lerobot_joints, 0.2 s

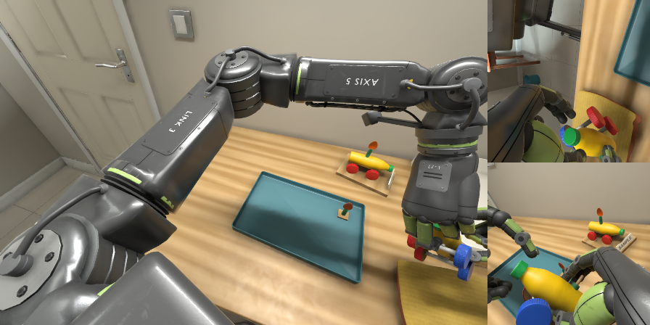R joints 72 61 -73 97 129 -53 5, 461 -150 980, -41 65 -64, 85 52 -2, 34, tips 15 21 124, 24 71 125, 7 70 125, -10 43 56, -22 42 51. L joints 103 12 -89 83 -52 76 49, 429 -100 1035, 31 -58 -76, 91 -5 41, 44, tips 15 -17 124, 24 -76 125, 7 -77 125, -10 -40 66, -22 -39 60. Torso joints 377. Base. Camera 89 49 1349, 57 44 -69, 61 -79 0
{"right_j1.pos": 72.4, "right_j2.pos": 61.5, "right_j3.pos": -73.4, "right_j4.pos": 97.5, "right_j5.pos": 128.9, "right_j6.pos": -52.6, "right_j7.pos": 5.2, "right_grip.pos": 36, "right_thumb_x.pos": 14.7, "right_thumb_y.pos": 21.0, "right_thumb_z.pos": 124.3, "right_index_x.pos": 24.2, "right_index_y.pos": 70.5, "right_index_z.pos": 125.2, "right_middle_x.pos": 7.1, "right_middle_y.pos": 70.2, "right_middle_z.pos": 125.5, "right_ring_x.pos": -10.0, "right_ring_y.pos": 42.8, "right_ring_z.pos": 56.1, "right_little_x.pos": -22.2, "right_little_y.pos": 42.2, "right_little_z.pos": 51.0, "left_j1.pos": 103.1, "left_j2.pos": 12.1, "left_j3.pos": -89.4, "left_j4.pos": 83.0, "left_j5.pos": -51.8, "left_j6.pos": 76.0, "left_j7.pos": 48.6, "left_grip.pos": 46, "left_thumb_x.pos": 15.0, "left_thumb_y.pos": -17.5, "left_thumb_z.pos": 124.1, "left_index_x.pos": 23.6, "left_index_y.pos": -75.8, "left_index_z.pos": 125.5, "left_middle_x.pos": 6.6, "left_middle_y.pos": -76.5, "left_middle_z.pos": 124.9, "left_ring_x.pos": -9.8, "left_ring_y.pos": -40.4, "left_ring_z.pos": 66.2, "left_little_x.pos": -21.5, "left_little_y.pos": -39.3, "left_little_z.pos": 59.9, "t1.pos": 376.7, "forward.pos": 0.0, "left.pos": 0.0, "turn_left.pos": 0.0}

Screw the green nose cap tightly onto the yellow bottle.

{"right_j1.pos": 72.4, "right_j2.pos": 61.5, "right_j3.pos": -73.4, "right_j4.pos": 97.5, "right_j5.pos": 128.9, "right_j6.pos": -52.6, "right_j7.pos": 5.2, "right_grip.pos": 20, "right_thumb_x.pos": 17.2, "right_thumb_y.pos": 49.8, "right_thumb_z.pos": 115.5, "right_index_x.pos": 21.7, "right_index_y.pos": 56.4, "right_index_z.pos": 122.0, "right_middle_x.pos": 6.2, "right_middle_y.pos": 57.0, "right_middle_z.pos": 121.3, "right_ring_x.pos": -10.2, "right_ring_y.pos": 42.2, "right_ring_z.pos": 56.0, "right_little_x.pos": -21.9, "right_little_y.pos": 42.2, "right_little_z.pos": 50.9, "left_j1.pos": 104.8, "left_j2.pos": 10.1, "left_j3.pos": -90.5, "left_j4.pos": 81.6, "left_j5.pos": -52.3, "left_j6.pos": 77.5, "left_j7.pos": 50.7, "left_grip.pos": 36, "left_thumb_x.pos": 15.0, "left_thumb_y.pos": -22.5, "left_thumb_z.pos": 124.1, "left_index_x.pos": 23.6, "left_index_y.pos": -70.8, "left_index_z.pos": 125.5, "left_middle_x.pos": 6.6, "left_middle_y.pos": -72.5, "left_middle_z.pos": 124.9, "left_ring_x.pos": -10.1, "left_ring_y.pos": -40.4, "left_ring_z.pos": 66.1, "left_little_x.pos": -21.4, "left_little_y.pos": -39.3, "left_little_z.pos": 60.0, "t1.pos": 376.8, "forward.pos": 0.0, "left.pos": 0.1, "turn_left.pos": 0.0}
